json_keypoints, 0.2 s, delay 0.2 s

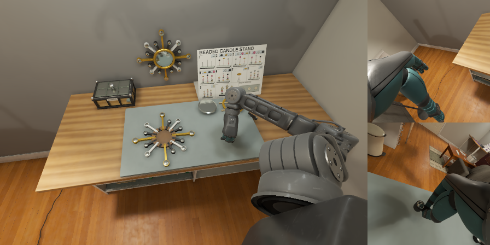R 136 -529 72, -1 -2 -100, -19 98 -1, 0, tips 15 36 124, 16 57 126, 7 44 65, -10 42 57. L 548 119 392, 0 0 -100, -100 0 0, 96, tips 15 12 123, 21 -106 124, 4 -106 125, -13 -107 122. Base. Head -68 54. Camera 188 -68 765, 22 -55 -81, -93 -38 0
{"right": {"points": [136.6, -526.9, 191.8, 137.8, -538.7, 71.9, 134.0, -519.1, 71.6], "thumb": [15.2, 36.3, 124.4], "index": [15.9, 56.9, 125.7], "middle": [6.5, 44.4, 64.8], "ring": [-9.7, 42.1, 57.3]}, "left": {"points": [547.8, 119.2, 512.1, 489.8, 119.2, 392.1, 605.8, 119.2, 392.1], "thumb": [15.0, 12.0, 123.1], "index": [21.1, -105.6, 124.2], "middle": [4.0, -106.2, 125.3], "ring": [-12.6, -106.9, 121.5]}, "base": [0.0, 0.0, 0.000], "head": [-1.184, 0.940]}

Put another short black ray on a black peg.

{"right": {"points": [241.7, -470.3, 197.3, 233.6, -483.3, 77.9, 240.6, -464.6, 77.0], "thumb": [16.0, 43.8, 122.3], "index": [16.9, 49.1, 122.8], "middle": [6.5, 44.3, 64.3], "ring": [-9.7, 42.2, 56.9]}, "left": {"points": [547.8, 119.3, 512.2, 489.8, 119.2, 392.2, 605.8, 119.3, 392.1]}}
